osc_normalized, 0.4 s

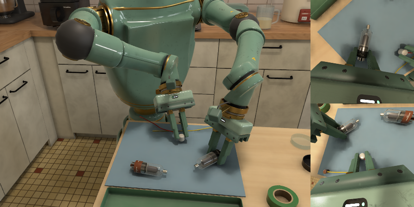R 486 -126 25, 64 -13 -76, -24 -97 -3, 17. L 602 -92 15, 1 -28 -96, -100 -7 1, 29. Camera 1011 -487 484, -77 41 -49, 48 88 -2

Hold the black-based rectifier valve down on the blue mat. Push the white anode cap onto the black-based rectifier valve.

[0.044, -0.172, 0.144, 0.351, 0.312, -0.276, 1.00, 0.000, 0.000, 0.000, 0.000, 0.000, 0.000, 0.98]
